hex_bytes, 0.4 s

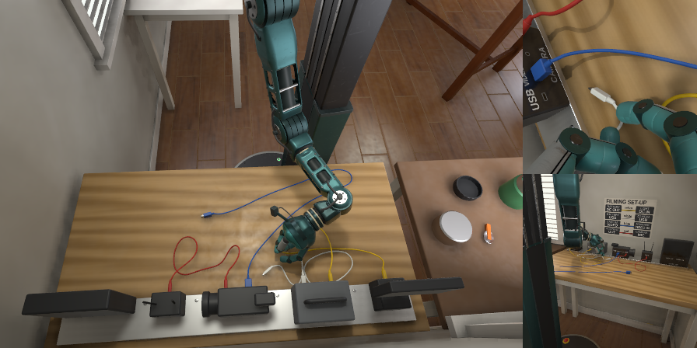R 84 906 202, -45 82 -36, 73 57 38, 25, tips 0 30 106, 14 8 152, -14 8 152. Base. Camera 967, 3 89 46, 100 -3 0

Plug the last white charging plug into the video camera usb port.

7F67FF84A7EE7C27E4D58800800800800800800800800800800800800
